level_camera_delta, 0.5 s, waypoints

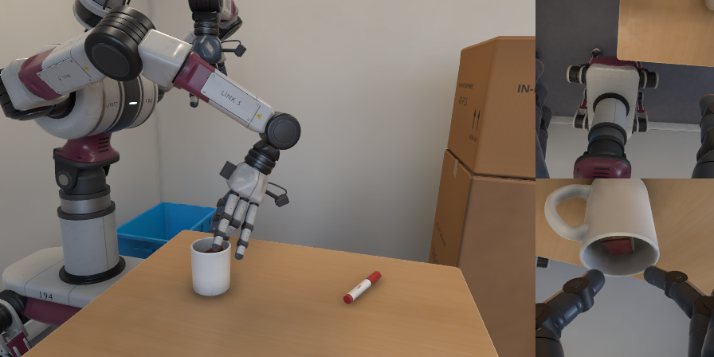R -91 301 709, -50 85 -16, 32 1 -95, 33, tips 0 -27 144, 23 90 140, 0 24 147, -23 86 142. L -148 59 970, 0 100 0, -26 0 -96, 126, tips 0 76 145, 23 -74 147, 0 -74 147, -23 -74 147. Camera 428, 1 26 97, 100 -2 0

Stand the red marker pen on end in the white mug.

R503465474518487455499t500501501i500513489m500499500r500516488 L500500500
